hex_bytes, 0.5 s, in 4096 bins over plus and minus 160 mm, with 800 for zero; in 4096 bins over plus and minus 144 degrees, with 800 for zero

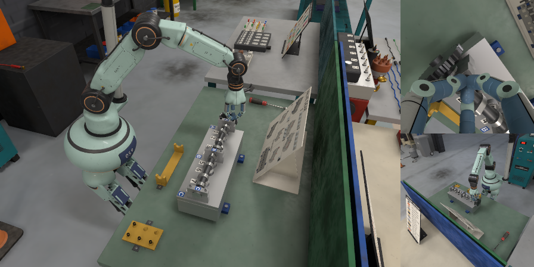R 131 746 954, 0 100 -1, 4 -1 -100, 0, tips 0 -8 146, 5 3 145, -7 4 146. Base. Camera 945, -1 66 75, 100 2 0

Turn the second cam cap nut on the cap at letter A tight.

7FF7FB8027FE7FEB6FFFF8008008008008008007F27FD7FF800800800
